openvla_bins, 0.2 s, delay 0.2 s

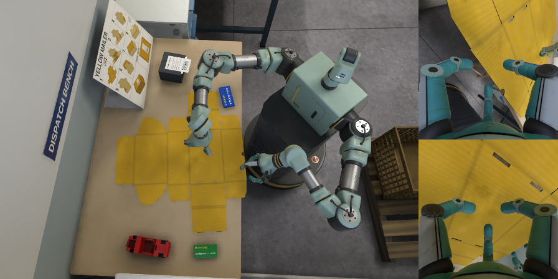R -35 25 1320, -1 35 94, 100 -6 3, 48, tips 0 -32 132, 27 16 132, -27 16 132. L 167 133 1304, -72 28 64, -69 -22 -69, 60, tips 0 38 140, 33 -19 139, -33 -19 139. Base. Camera 1278, 1 -35 -94

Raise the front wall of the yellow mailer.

129 134 145 129 128 130 86 128 128 128 128 128 128 128 128 128 116 132 135 128 128 128 107 128 128 128 128 128 128 128 128 128 128 128 128
